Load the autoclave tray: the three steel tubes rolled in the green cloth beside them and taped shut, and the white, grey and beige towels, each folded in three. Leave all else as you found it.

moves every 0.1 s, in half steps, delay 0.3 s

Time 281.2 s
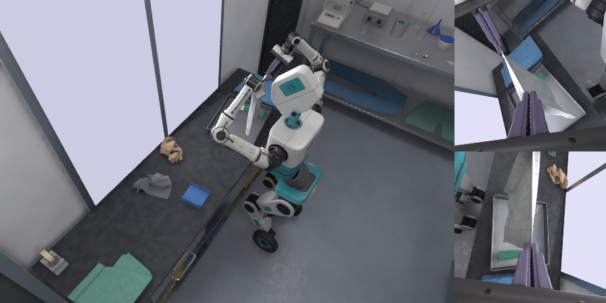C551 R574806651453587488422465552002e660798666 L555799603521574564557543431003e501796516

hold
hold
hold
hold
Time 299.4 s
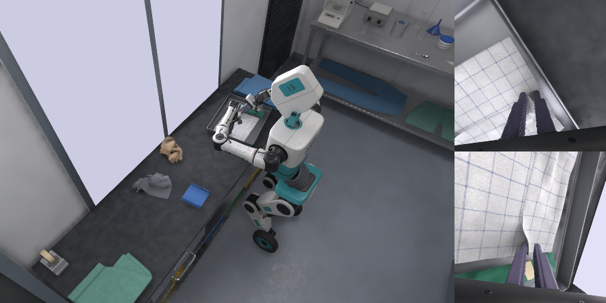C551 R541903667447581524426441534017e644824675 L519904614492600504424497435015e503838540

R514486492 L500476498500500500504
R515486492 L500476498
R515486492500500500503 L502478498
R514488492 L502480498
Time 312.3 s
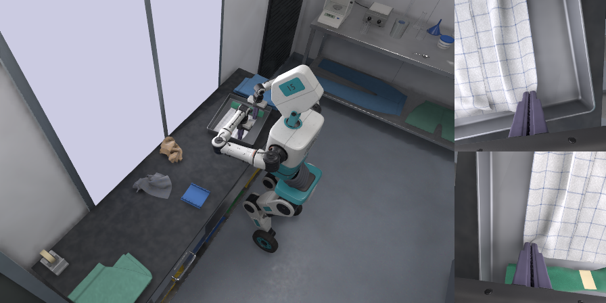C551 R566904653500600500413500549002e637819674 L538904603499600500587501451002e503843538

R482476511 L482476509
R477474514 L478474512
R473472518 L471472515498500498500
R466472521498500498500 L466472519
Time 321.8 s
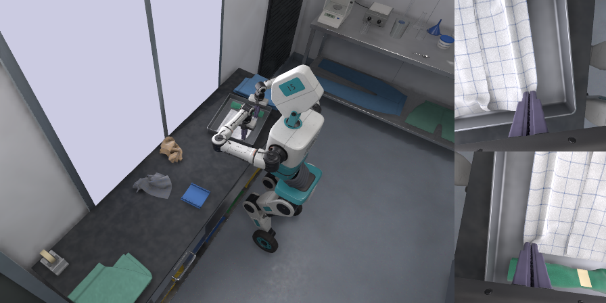C551 R568900653500600500409500541002e639819674 L544900601501600500591499458002e503839538

R469478515 L467478515500500502500
R467484517 L465484516
R466490519 L464488518
R464492518e468492495 L464492518
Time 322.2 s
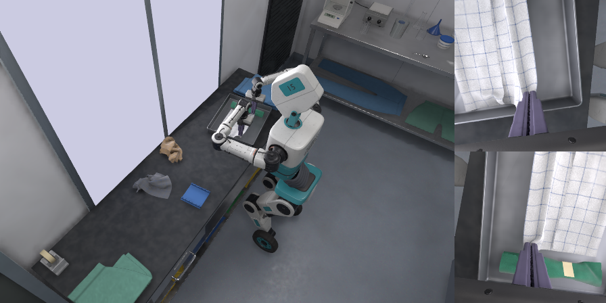C551 R562893656500600500409500541002e635816674 L538893604501600500591499458002e502835538

R462498518e467490492 L463498516
R462504518e466500494 L462504518
R464510518e468506495 L462510518
R466514519 L467514517
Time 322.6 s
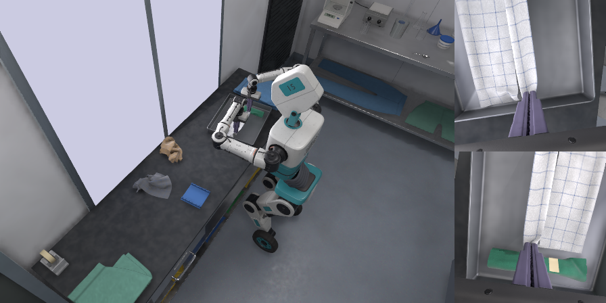C551 R554891660501600500409501541002e628815673 L530891608500600500591500458002e502833539

R471520515 L469520513
R474522512 L472522511
R478524510 L476524510
R480526509 L480526509
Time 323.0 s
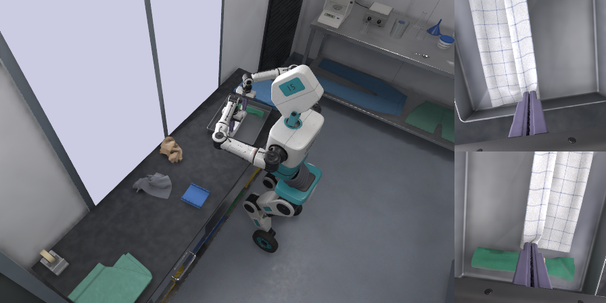C551 R546894663501600499409501541002e621816671 L522894611501600500591499458002e503834539

R485526508 L485526508
R489524506 L489524504
R493520507 L493520503
R495516505 L493518503
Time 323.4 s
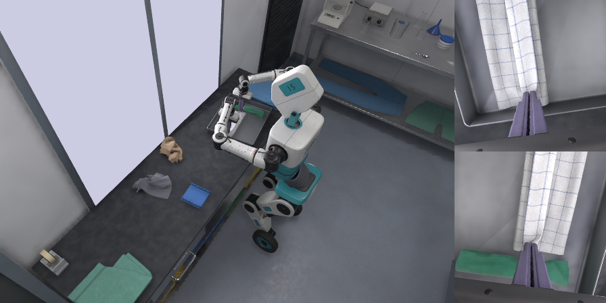C551 R541899665500600500409501541002e616819670 L517899613500600500591500458002e503836540

R498510502
hold
R500500500 L500500500
hold
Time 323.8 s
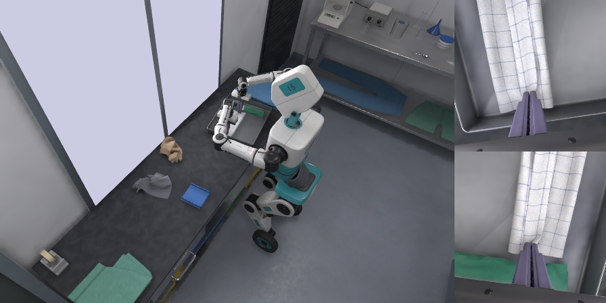C551 R540903666500600500409500541002e614821670 L516903614500600500591500458002e504838540

R500500500500500500515 L500500500500500500514
R500500500500500500506 L500500500500500502506
R500500500502500502510 L500500500502500502510
R500502502
R500500500502500502500
L500500500500500502500
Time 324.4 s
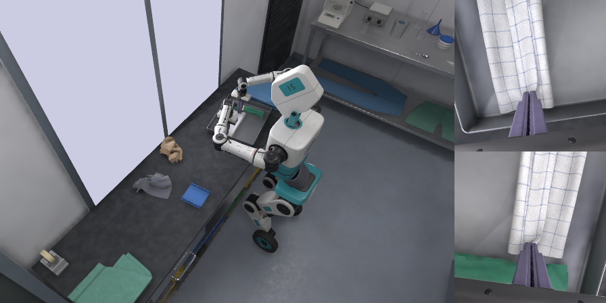C551 R540903666500600500409500541002e613821670 L516903614500600500591500458004e504839540

R500500500
hold
hold
hold
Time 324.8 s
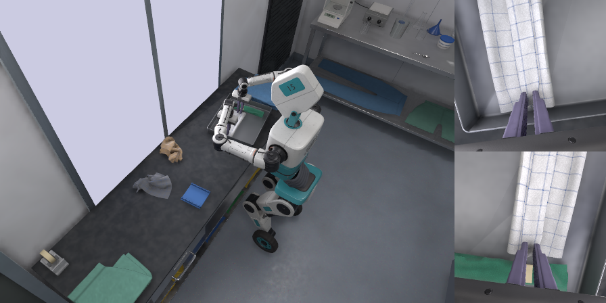C551 R540904666499600501409498541012e614821670 L516904614499600501591502458012e503839540

hold
R495500503500500502500 L495500503502500502500
R489500504501500504500 L491500505
R487502506503500505500 L487502506503500505500
R485502508503500507500 L483502507503500507500
R483500507503500507500 L482500509503500507500
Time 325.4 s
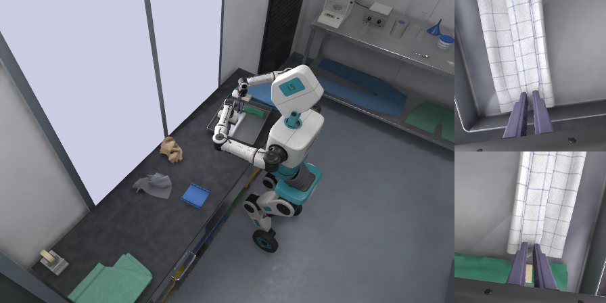C551 R539904666498600501409498541012e614822670 L515903615498600501591503458012e503838540

R482500509503500507500 L482500509503500507500e500490502
R480500509503500505500e492498497 L482500509503500507500
R480500509503500505500e490496496 L480500509503498505500
R480500509503500505500e492498497 L480500509503500505500
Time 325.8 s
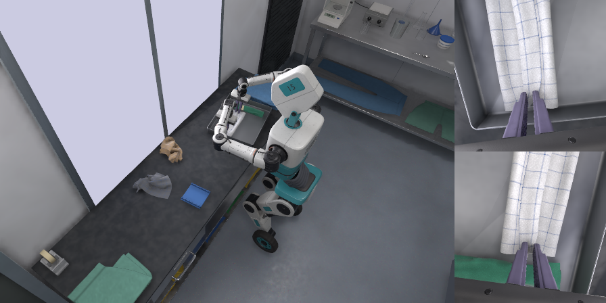C551 R536904668494600503409493541012e614822670 L512904616494600503591507458012e503838540

R482502509501500504500e494500497 L480500509501500504500
R485502508501500504500 L484500509501500504500
R487500506501500504500 L489500506
R493500503 L493500503
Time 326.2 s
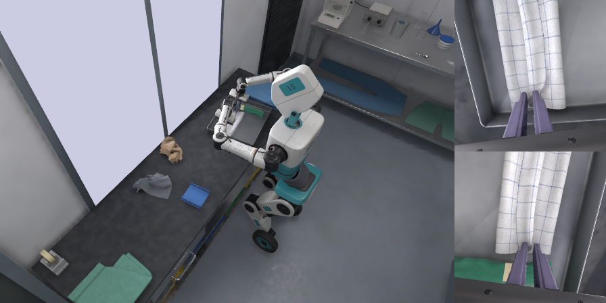C551 R532904670490599505409489541012e612822669 L508904618490599505590512459012e503837540

hold
hold
hold
hold
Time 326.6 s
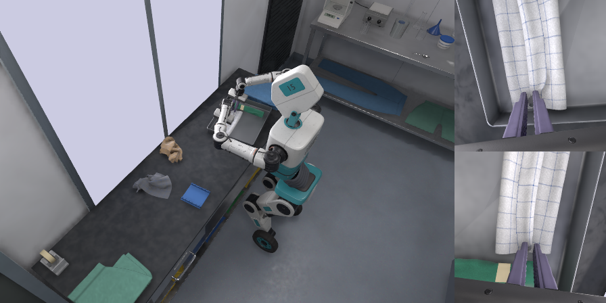C551 R529904671488599506410486541012e611822669 L505904619488599505590513459012e504837541

R496496501 L496496501
R491492503 L491492503
R489488504 L491488505
R491486507 L491486505
R493480505 L491480505
R493474503 L493474503
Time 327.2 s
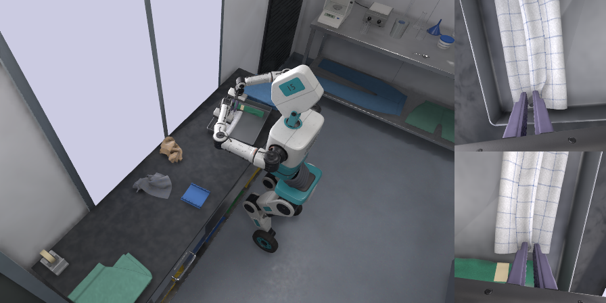C551 R528903671487599505410486541012e611822668 L504903619488599506590514459012e504836541

R494468501 L496470501
R496466501 L496468501
R496470501 L498472502
R498478502 L498478502
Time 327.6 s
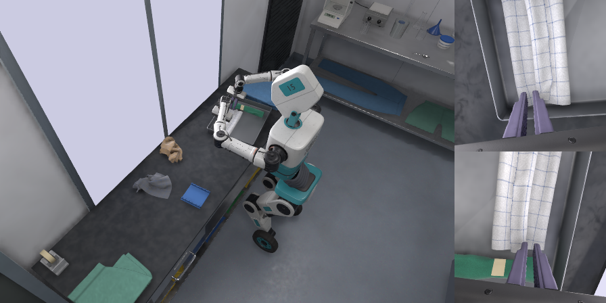C551 R527899672487599506410486541012e609821668 L502899620488599505590513459012e504834542

R498488502 L498488502
hold
hold
hold
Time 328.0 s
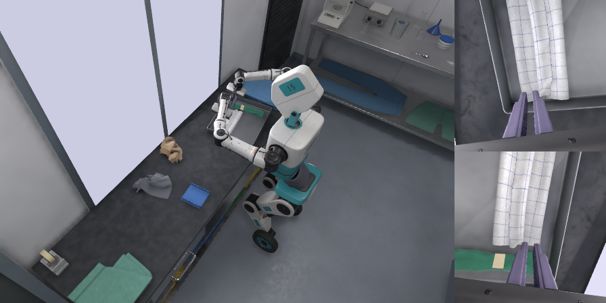C551 R526893672487599506410486541012e609818667 L502893621488599506590514459012e504831542

hold
hold
L502502498
hold
L500500500
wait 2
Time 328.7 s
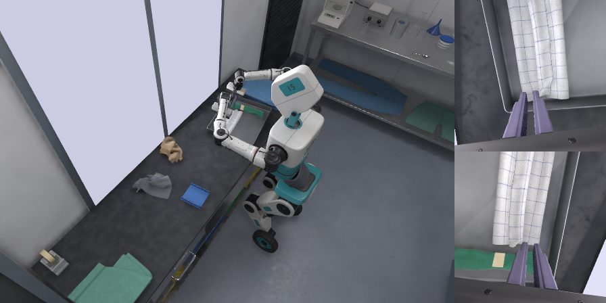C551 R526892673487599506410486541012e609818667 L502892621488599506590513459012e504831542

R508504487498500498503 L514504498498500498503
R519508475497500493496 L531508497497500493496
R526510466495500491500e504494501 L543512497497500491500
R529514460496500489491 L549514498495500491495
R531514459496500489500 L551514497495500491500
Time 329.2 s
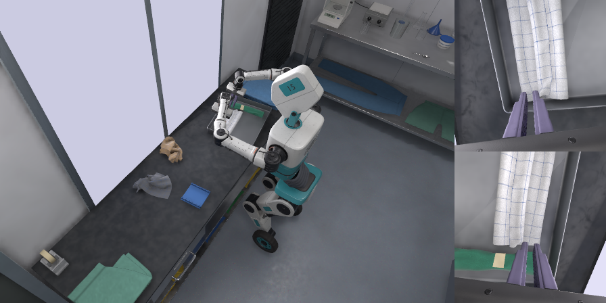C551 R526893672488599505410487541012e609818667 L503893620488599505590513459012e504831542

R529516460495500491495 L549516498496500489495
R522516467495500493500 L539516499495500491500
R517518474497500493500 L528518501497500495500
R509520483 L516520503498500498500
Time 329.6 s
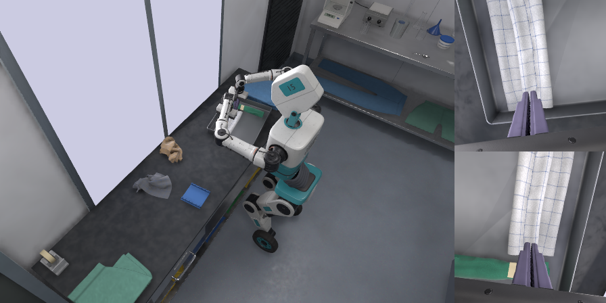C551 R533895664495600503409495541002e610818668 L513895620495600502591506458003e506834544

R504522489 L510522504e504506503
R501524492 L506524503e502506500
R499524494 L504524503e502510500
R499520494 L502520500e502508502
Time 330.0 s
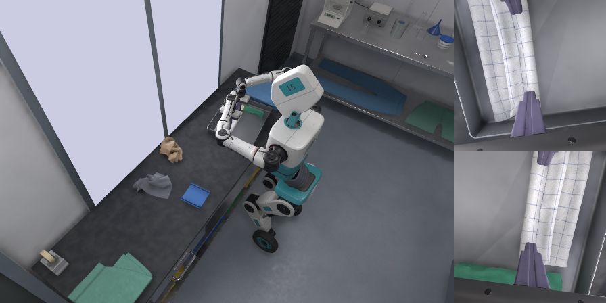C551 R537899658500600501409499541000e610819668 L520899620499600500591501458000e508836546

R501516496 L502516502
R500508498
hold
hold
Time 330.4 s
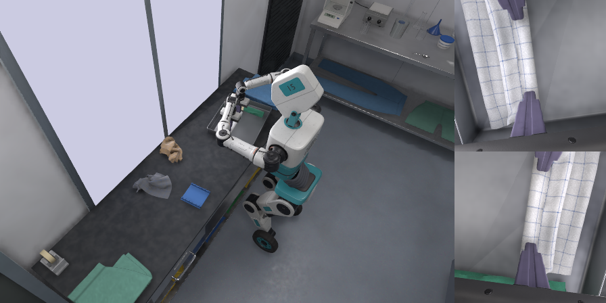C551 R537904656500600501409500541000e609821668 L521904621499600500591500458000e508838547

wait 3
R500502500 L500502500
R500506500
R500508500
R500506500
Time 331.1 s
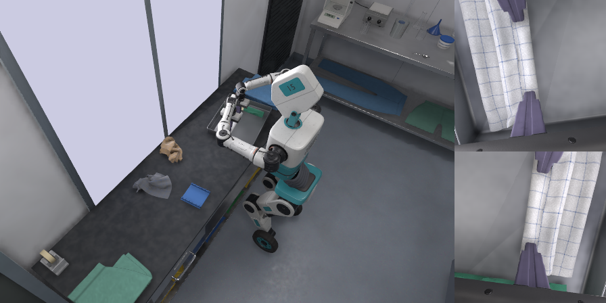C551 R537905656500600501409499541000e609822668 L521905621499600500591501458000e508838547

R500508500 L500502500
R500508500498500500514 L500502500500500500514
R498508502498500500509 L496502501500500500509
R493506503500500500516 L493502503500500500516
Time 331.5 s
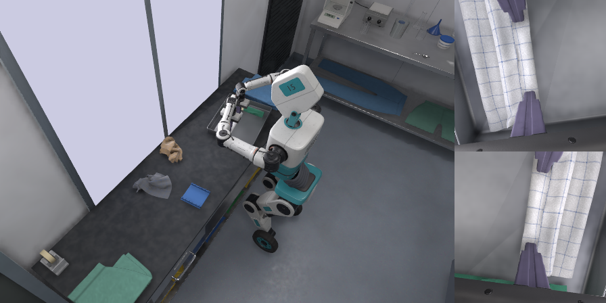C551 R537906656500600501409499541000e609822668 L521906621499600500591501458000e508839547

R491506505 L491504505
R493506503500500500510 L491502505500500500512
R493506505 L491500505
R493506505500500500508 L491500505500500500508
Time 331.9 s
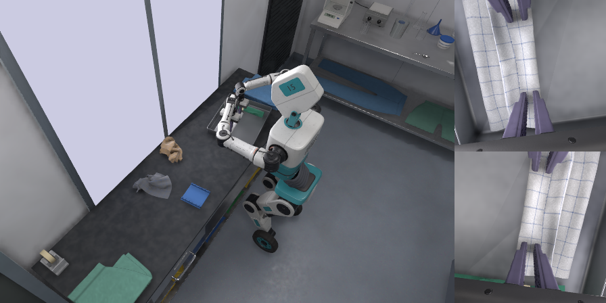C551 R535906656500600500409500541014e609822668 L520906621499600500591501458014e508839547

R491506505 L491502505
R491506505500500500508 L491504505500500500508
R491506505 L493504505
R491504505500500502508 L493504505500500500508
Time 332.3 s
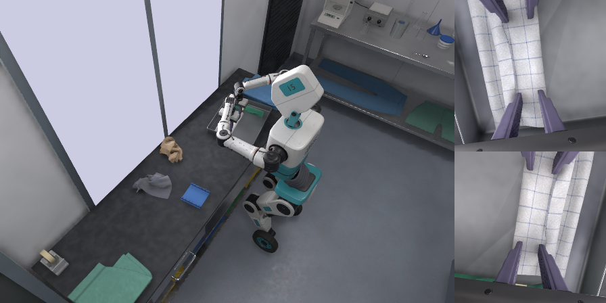C551 R534906657500600500409500541032e607823667 L518906622499600500591501458032e509839547

R491506505 L491504505
R491506505500500500508 L491504505500500500508
R491506505 L489504504
R491508505500500500508 L491504505500500500508
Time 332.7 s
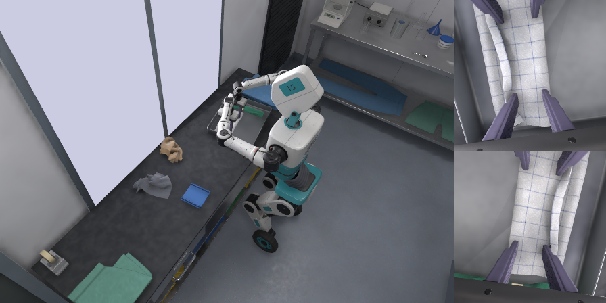C551 R532906658500600500409500541048e605823666 L516906623500600500591500458048e509839548

R491508505500500502500 L491502505
R491508505500500502507 L491502505500500502508
R491508505 L489502504
R491508505502500500508 L491502505502500500508
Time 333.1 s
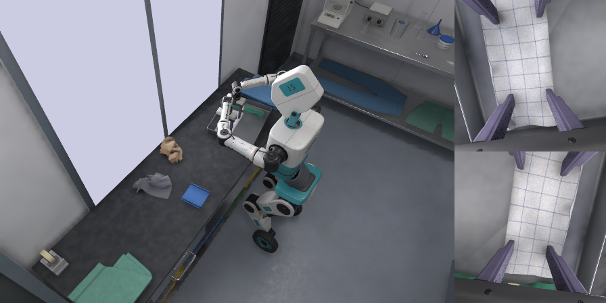C551 R530906659500600500409500541065e604824665 L515906624500600500591500458064e510839549

R491508505 L491502507
R493506503500500502500 L491502505500500500500
R495506503
L498502502
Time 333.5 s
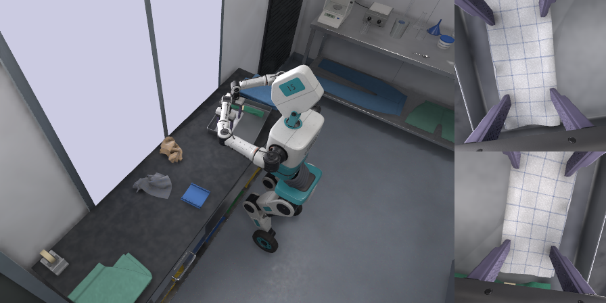C551 R528906660501600500409500541080e602824664 L513906625500600501591500458080e510839549

R498508502
hold
hold
R500504502 L500500502
R500500502 L500496502
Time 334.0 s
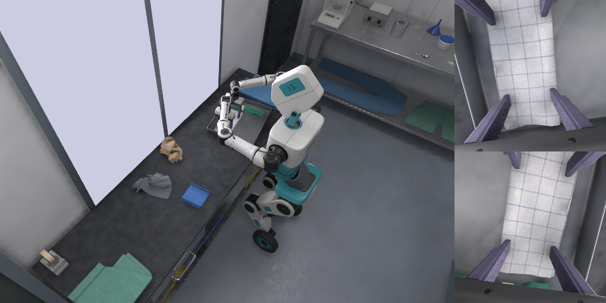C551 R528906660500600500409500541080e601825664 L512906625500600500591500458080e511839550

R500496500 L500490500
R500492500502500502500 L500486500
R500486500 L498486500
R500482500502500502497 L500482500500500500497
R500476498 L499472494
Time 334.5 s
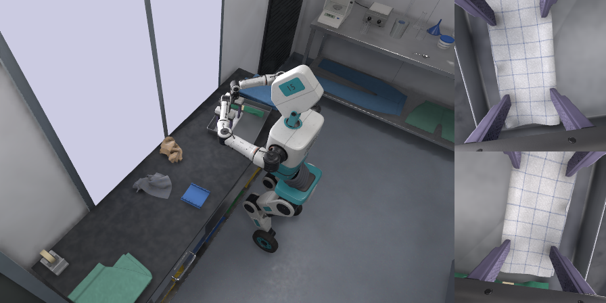C551 R528905660500600500409500541080e601824664 L512905625500600500591500458080e510838550

R501468496501502504494 L498460487500500500494
R501458494501504504500 L495448479
R503452494501504504496 L495444473
R503454492501502504500 L491452468498500500496
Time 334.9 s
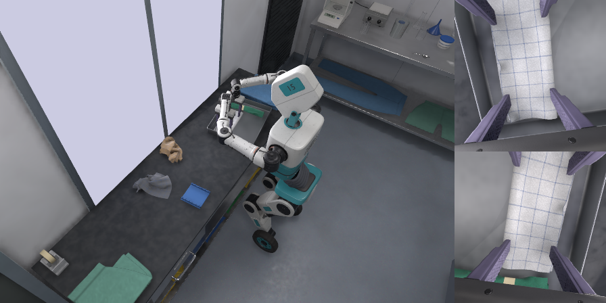C551 R528901660498600501409498541080e603823665 L512900624499600500591501458080e510836549

R504460490502504502500e512472500 L490464466498500500493
R504466490500504502500 L486480463
R504472489497504504496 L480494460e476494461
R504476487495504503500 L475500455500498498500
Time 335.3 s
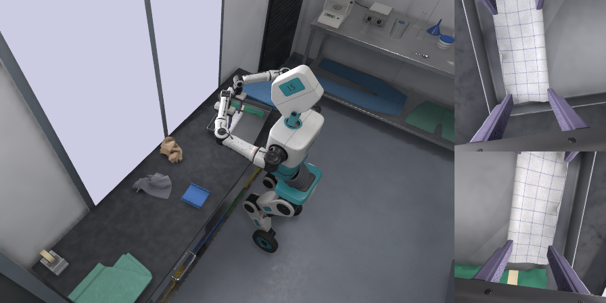C551 R528891658495600503410494544070e606818666 L510889618499600500591501458067e506831544

R503476484495506505497 L470498448500498498495
R501476482495506505500 L464500439498498500500
R503476480493508507500 L461500432498498500500
R502478478491508507500 L458498428500496500500
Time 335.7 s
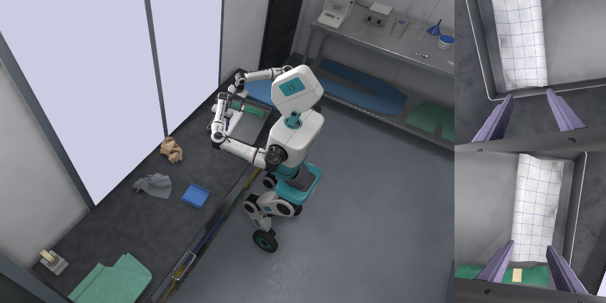C551 R529885656492600501412493547062e609814666 L506887609500600501591501459062e501830536

R502478478490506509495 L452498425500496500495
R500478476490506510500 L449500420498496500500e482494426
R500478474488508510500 L447500418498496500497
R500478474488508510500 L443498415500496500500
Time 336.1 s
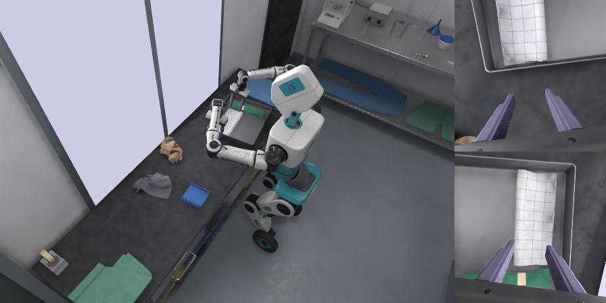C551 R530880651487599496415491552057e612813668 L497887594499600501592501461057e495831521

R500478474488508510495 L442500411500496500497
R501478472486510512500 L441500409498496500500
R499480471486510512500 L441498409498496500500
R499482469486508512500 L441500409498494500500
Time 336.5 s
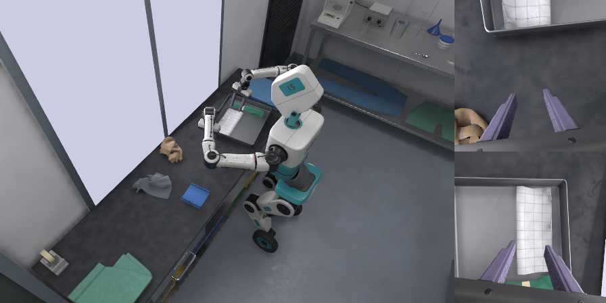C551 R530875646479597489419489558052e617813669 L485887575499600501593501464051e492831503

R499480469484508511495 L439500408500494500495
R499480471484510513500 L438500410500496500500e516492432
R499480471485510514500 L440500413498496502497
R499482469485508514500e528502505 L441498415498494502500
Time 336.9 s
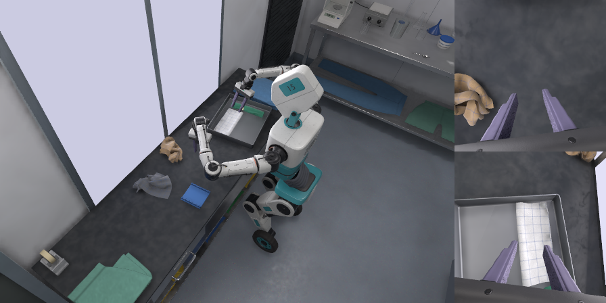C551 R530870639469593480425488565047e623814671 L473887555500600501595500468046e494832486

R499482469484508513496 L443500417500494500500
R499482471484508513500 L445500420500496500500
R499484471484508511497 L448500424500496502495
R499484471486508512500 L449500428500496502500
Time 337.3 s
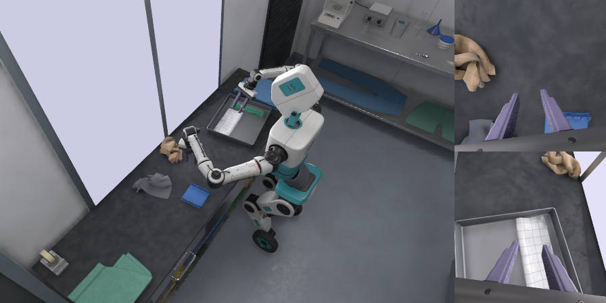C551 R530866633458587473431489571043e629815673 L460886535500600500596500471043e497831473

R498484473485508514500 L453500433500496502497
R498484475485508514500 L457500440
R498484475486508512495 L460500447498496502500
R498486475486508510500 L462504451
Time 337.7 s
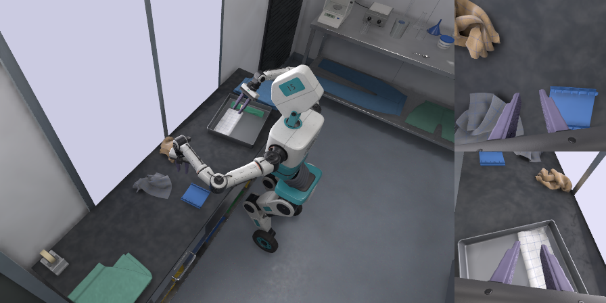C551 R530862626448579466436491577041e635817674 L449886519499600501597501474035e500831465

R498488477488506510500 L463510453500498500500
R499488480488506510500 L463516455500498500500
R499488480488506510495 L462522459500498502496e495494503
R499488484490506509500 L464526461500498502500e497496506
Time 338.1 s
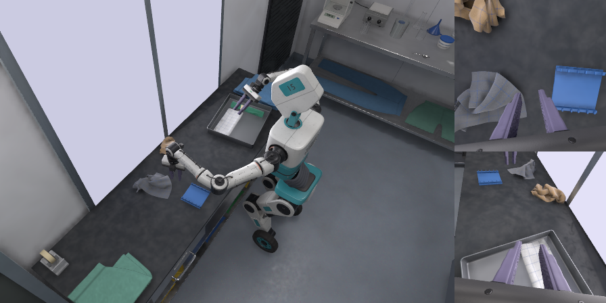C551 R530859621440570462442494581036e639819674 L440887507499600500597501476035e501831464

R500490486491504507500 L466526464500498502495
R500492486493504507500 L469528466
R500492488493504507495 L472526473500498502500
R500492488493504505500 L477520478
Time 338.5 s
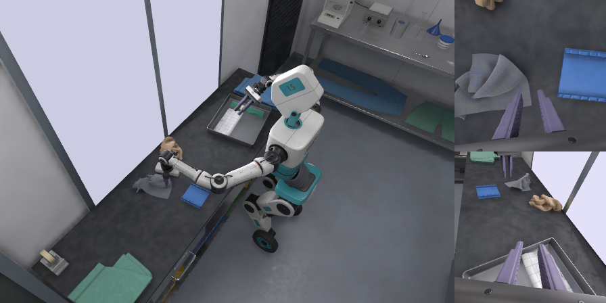C551 R529856617433563459446497584031e643821675 L433892498499600501597501477030e501831465

R499494492495502503500 L485516483
L491508492498498500497
L496502497498498500497
R500500500 L498498500500500502500
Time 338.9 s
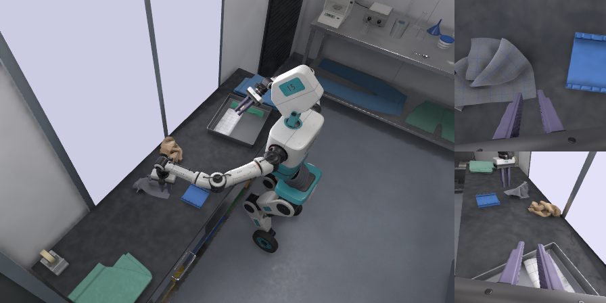C551 R530855615430558458448499586026e645822675 L428896493499600501598501478030e500832467

hold
hold
R500500500 L500510500
L498520502
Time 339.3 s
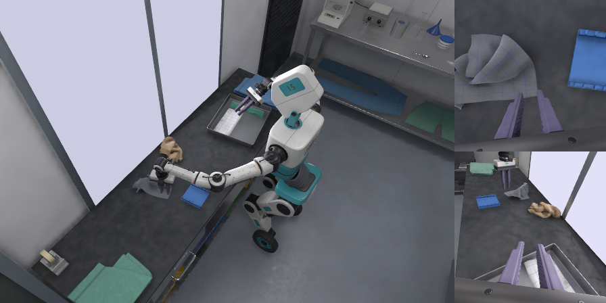C551 R530854614430557458448499586026e645822675 L427897491498600500598502479027e499833469

L496528501
L496530501
L496526501
L498522502
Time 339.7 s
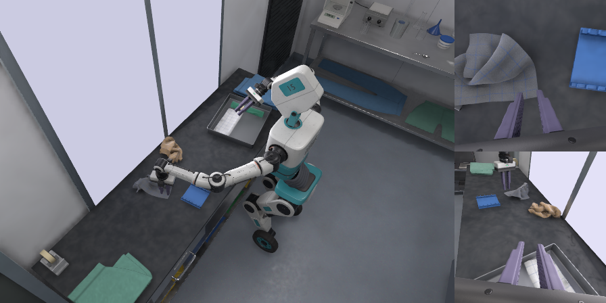C551 R530854614430557458448499586026e645822675 L426900492498600500598502479027e499833469

L498518502
L500514500
L500510500
L500508498
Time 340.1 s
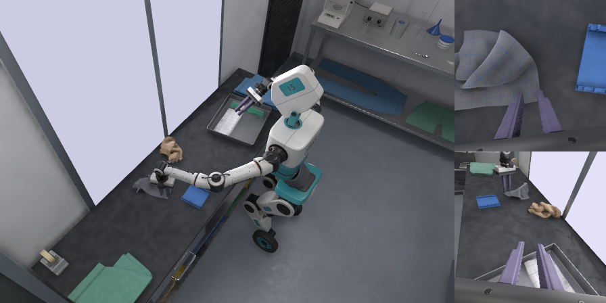C551 R530854614430557458448499586026e645822675 L425906492498600500598502479027e499835470

L500504500
hold
hold
L500502500
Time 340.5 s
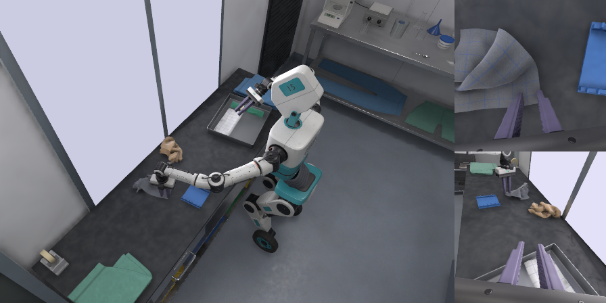C551 R530854614430557458448499586026e645822675 L425908492498600500598502479027e499836470

L500504500
hold
L500506500
hold
hold
L500508500500500500497
hold
L498508500
L498506500
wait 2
L498508500500500500495
L496506499
